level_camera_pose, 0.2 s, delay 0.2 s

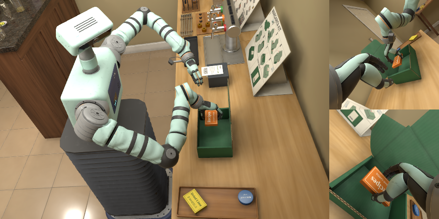R 35 1016 912, 4 100 -3, 100 -4 -8, 52, tips 12 5 104, 18 69 105, 3 69 105. L -10 945 1082, 19 90 -39, -37 43 82, 28, tips 13 -20 104, 18 -60 105, 3 -60 105. Base. Camera 1116, -13 71 70, 98 18 0
R509754478504600497600496492052t500500500i500500500m500500500 L497736520519590461463543582028t500500500i500500500m500500500 B500500500

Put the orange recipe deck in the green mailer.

R507769481503600498600496491037t501517499i500489499m500494499 Lm500499500
